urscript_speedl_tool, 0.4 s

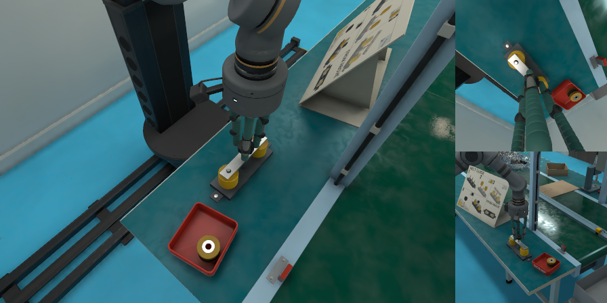R 44 452 334, 0 100 -1, 80 0 -60, 33. Camera 1299, 1 82 57, 100 -1 0

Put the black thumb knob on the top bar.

speedl(in_tool([-0.001, -0.001, 0.020, 0.00, 0.00, 0.00]), a=5)
rq_move(201)
